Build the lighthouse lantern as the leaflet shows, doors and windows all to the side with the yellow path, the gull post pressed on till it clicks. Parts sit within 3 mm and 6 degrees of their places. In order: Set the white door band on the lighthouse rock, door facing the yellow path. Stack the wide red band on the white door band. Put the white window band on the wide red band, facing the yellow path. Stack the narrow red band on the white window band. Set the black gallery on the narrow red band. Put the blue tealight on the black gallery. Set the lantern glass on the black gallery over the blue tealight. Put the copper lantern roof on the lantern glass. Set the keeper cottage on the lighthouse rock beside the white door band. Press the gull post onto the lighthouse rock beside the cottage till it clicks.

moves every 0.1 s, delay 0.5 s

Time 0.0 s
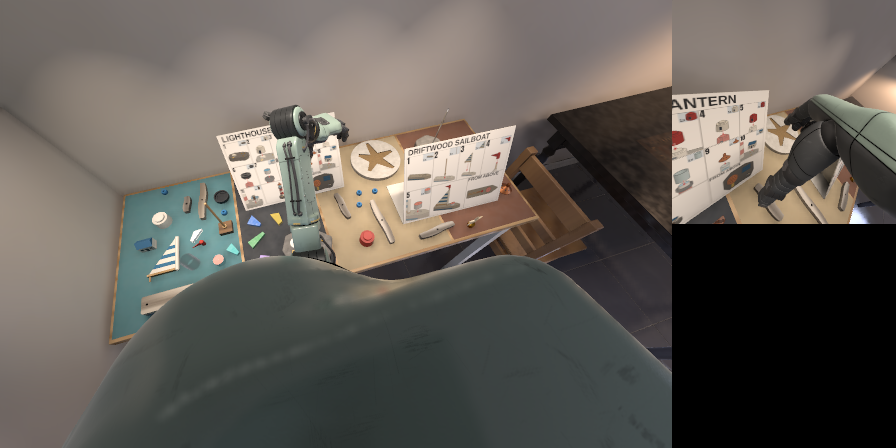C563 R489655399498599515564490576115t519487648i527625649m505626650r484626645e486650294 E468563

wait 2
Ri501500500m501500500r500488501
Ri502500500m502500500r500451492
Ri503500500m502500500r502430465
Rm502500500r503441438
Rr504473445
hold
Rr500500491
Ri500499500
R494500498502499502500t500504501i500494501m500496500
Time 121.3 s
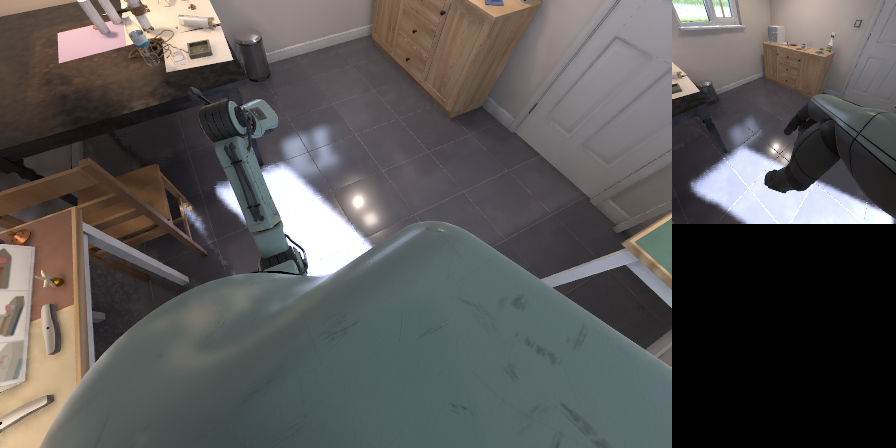C563 R438635396459584534564501577049t520509649i519603650m508553589r487548580e469647292 E452563

B505500500
B510500502
B514500503
R498501501 B519500504
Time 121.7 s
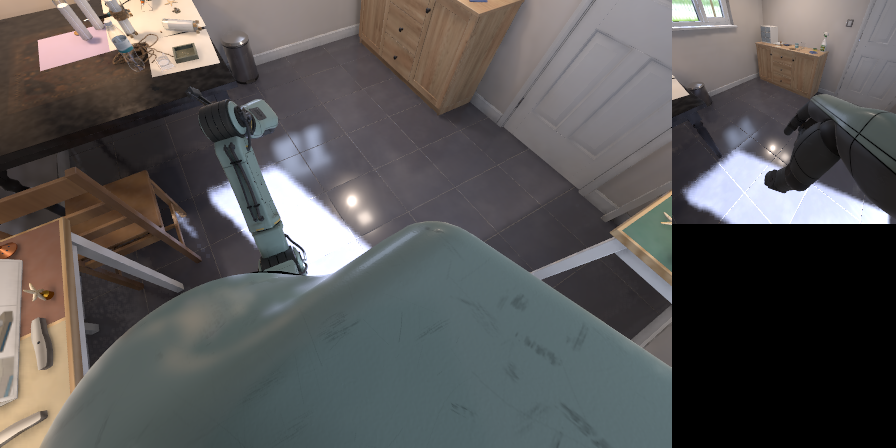C563 R437635396459584534564501577049t520509649i519603650m508553589r487548580e469647292 E452563

B524500504
B529500504
B533500505
B537500506
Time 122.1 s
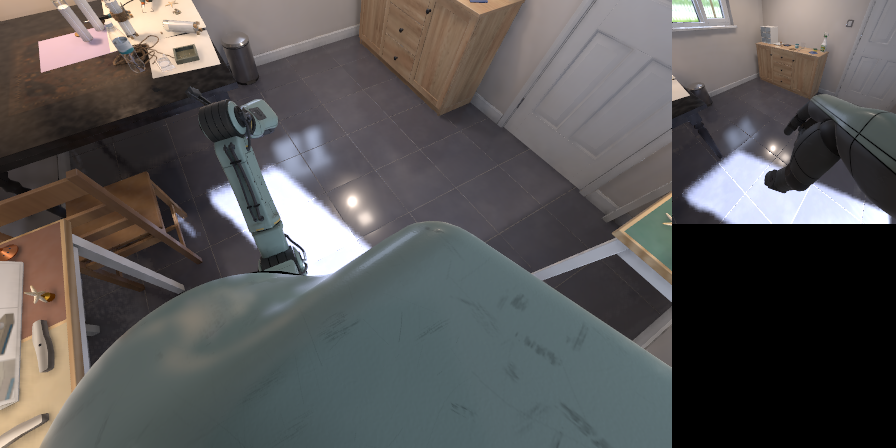C563 R437635396458584534564501577049t520509649i519603650m508553589r487548580e470647292 E452563

B542500507
B545500507
B548501508
B552501508
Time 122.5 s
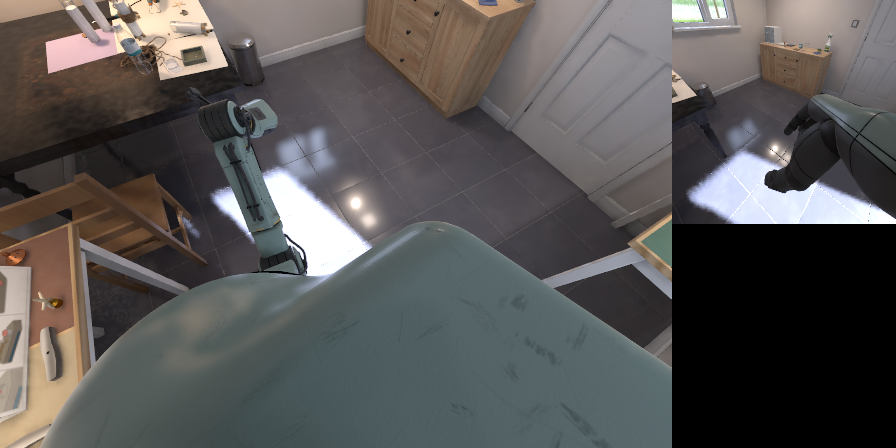C563 R437635396459584534564501577049t520509649i519603650m508553589r487548580e471647291 E452563

B555500507
B557500507
B559501510
B561501510
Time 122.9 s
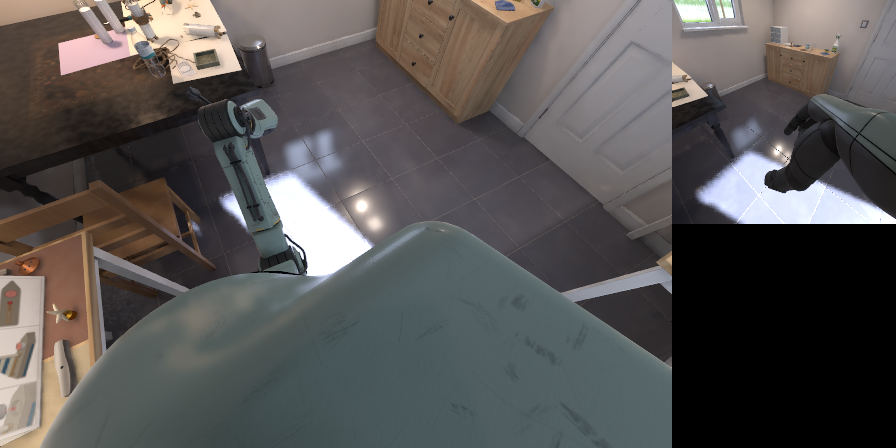C563 R437635396459584534564501577049t520509649i519603650m508553589r487548580e472647291 E452563

B563501508
B564501508
B565501509
B566501509
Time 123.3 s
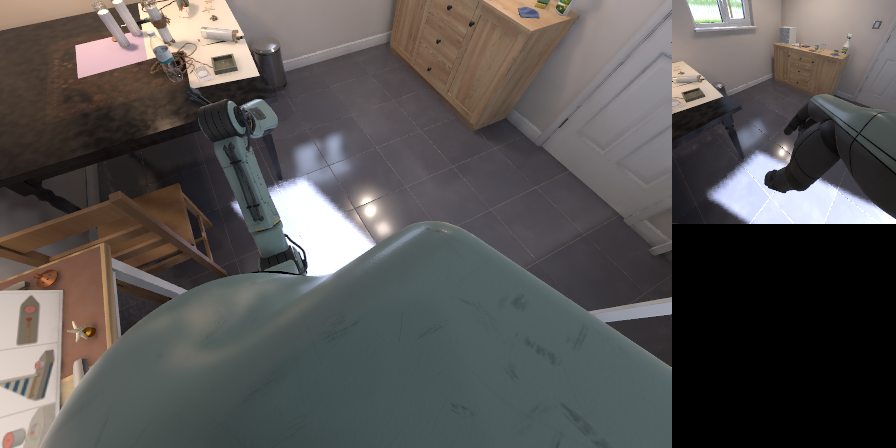C563 R437635396459584534564501577049t520509649i519603650m508553589r487548580e472647290 E452563

B566501509
B565501509
B564501509
B563500509
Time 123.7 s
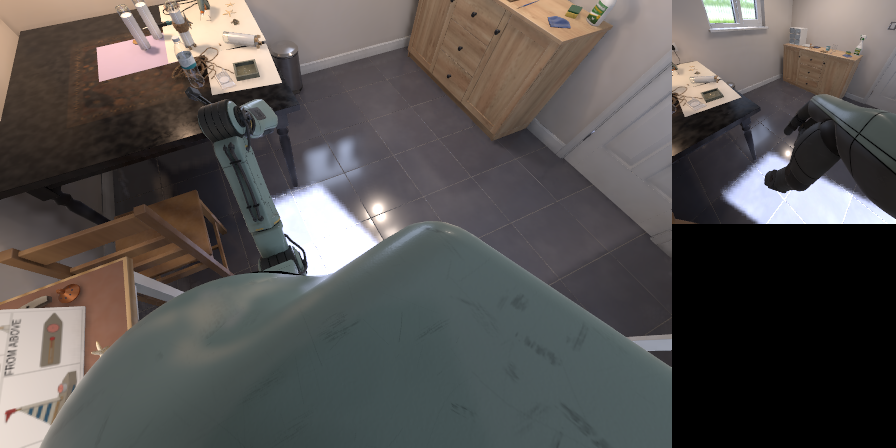C563 R437635396459584534564501577049t520509649i519603650m508553589r487548580e472647290 E452563

B562500508
B560501509
B558501510
B555500507
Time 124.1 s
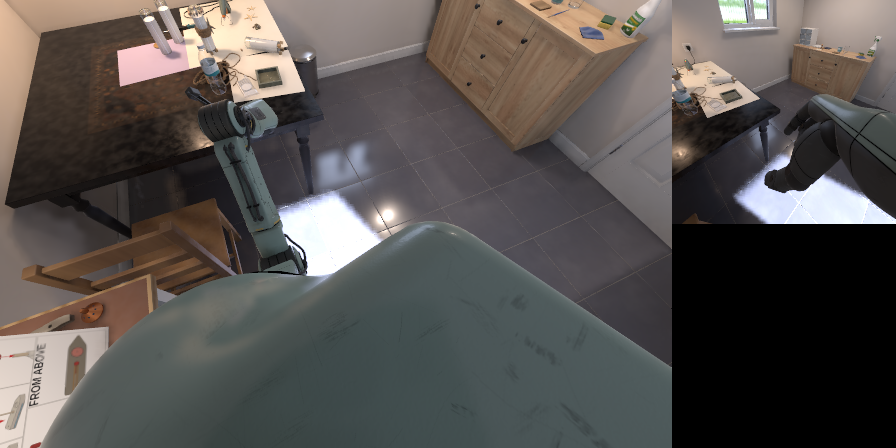C563 R437635396459584534564501577049t520509649i519603650m508553589r487548580e473647290 E452563

R501499499501500500500 B552500506
B549500508
B546500508
B542500507
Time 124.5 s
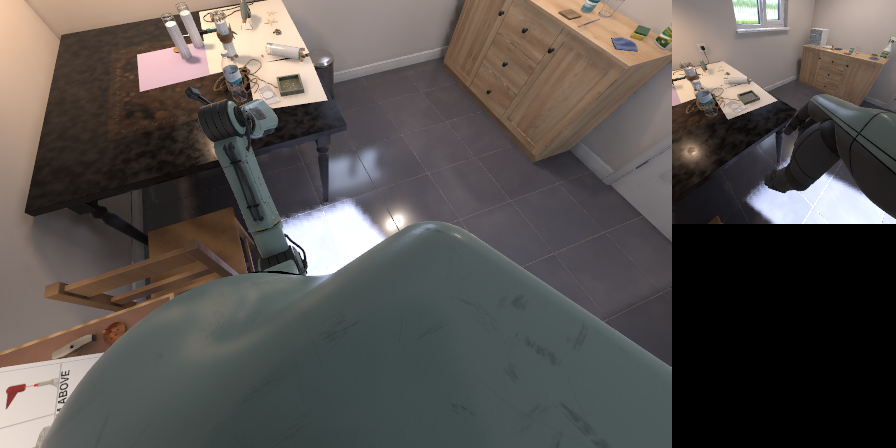C563 R437635396459584534564501577049t520509649i519603650m508553589r487548580e472647290 E452563

B538500507
B534500506
B530500505
B525500504
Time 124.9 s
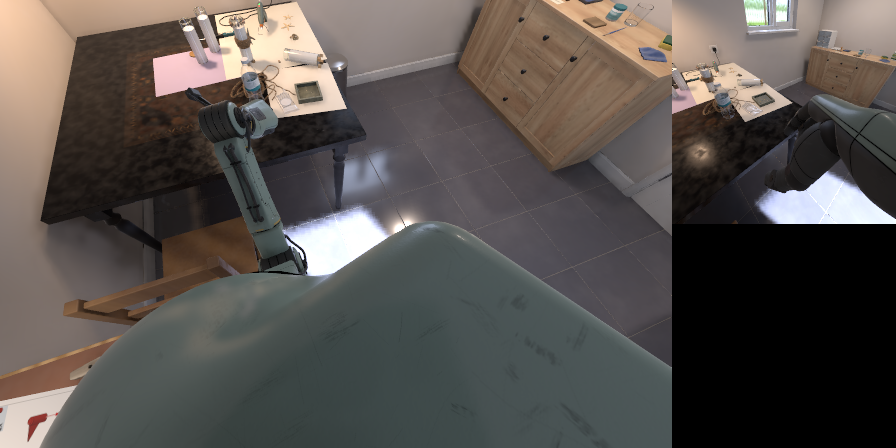C563 R437635396459584535564500577049t520509649i519603650m508553589r487548580e470647292 E452563

B520500503
B516500503
B511500502
B506500501
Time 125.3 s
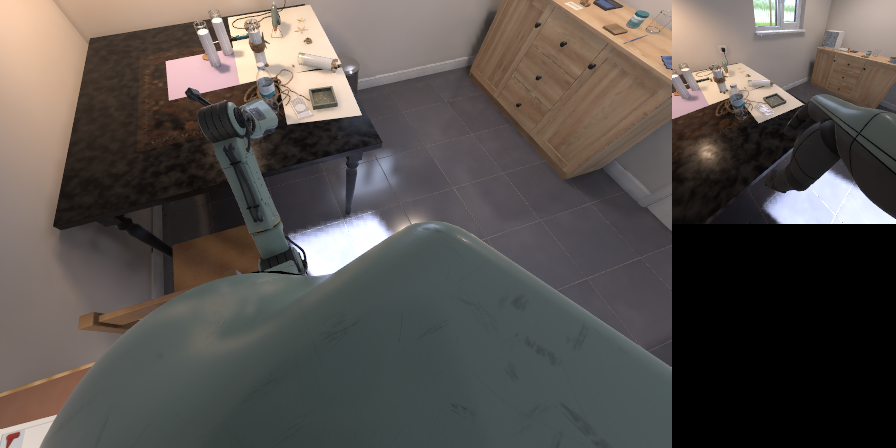C563 R437635396459584535564500577049t520509649i519603650m508553589r487548580e471647291 E452563

hold
hold
hold
hold
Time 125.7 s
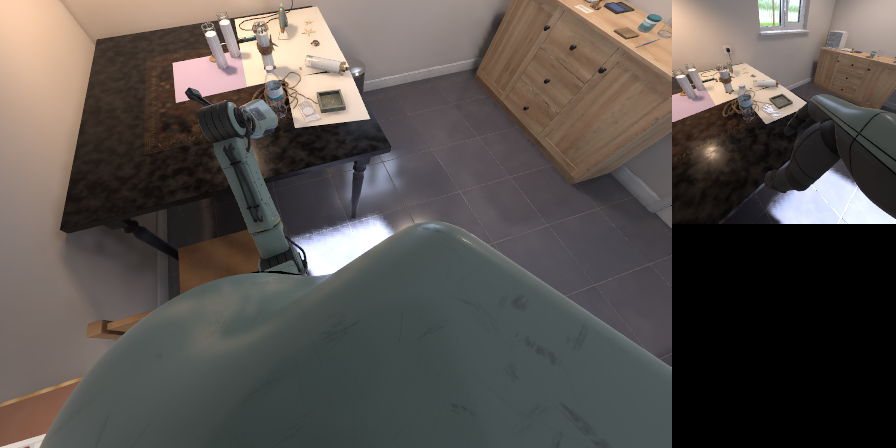C563 R437635396459584535564500577049t520509649i519603650m508553589r487548580e470647292 E452563

hold
E505500
E520500
E545500
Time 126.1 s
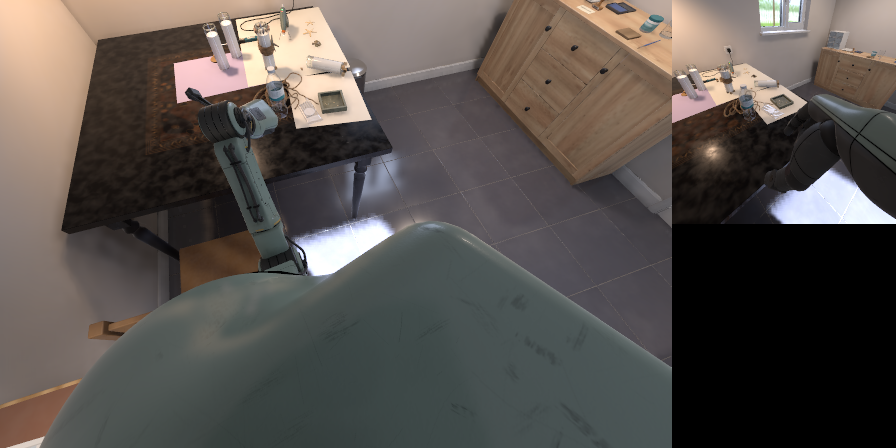C563 R437635396459584535564500577049t520509649i519603650m508553589r487548580e469647292 E452563

E574500
E603500
E627500
E645500
